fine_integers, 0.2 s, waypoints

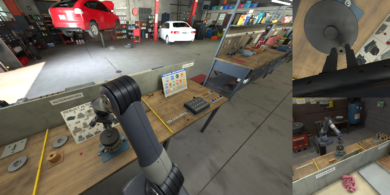R 507 140 216, 0 0 -100, 63 78 0, 21. Base. Camera 16 111 821, 67 -39 -63, -50 -87 0
50684,14032,21572,-10471,-29590,-1,2065,0,0,0

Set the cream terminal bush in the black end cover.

50710,14023,21007,-10471,-29593,-8,0,-2,2,0
